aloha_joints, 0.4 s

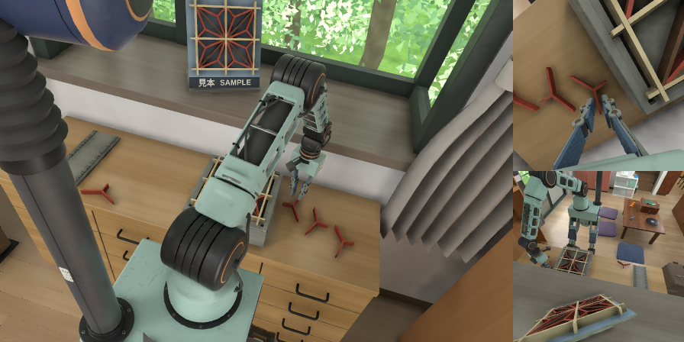R joints 12 59 -3 83 5 39 1, 580 -135 61, -2 1 -100, 30 95 0, 18. Torso joints 285. Base. Camera -272 -111 934, 71 11 -69, 26 -96 12
[0.204, 1.036, -0.056, 1.440, 0.079, 0.684, 0.014, 0.13, 0.285, 0.000, 0.000, 0.000]

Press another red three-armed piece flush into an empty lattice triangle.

[0.211, 1.040, -0.052, 1.456, 0.081, 0.652, 0.007, 0.13, 0.285, 0.000, 0.000, 0.000]
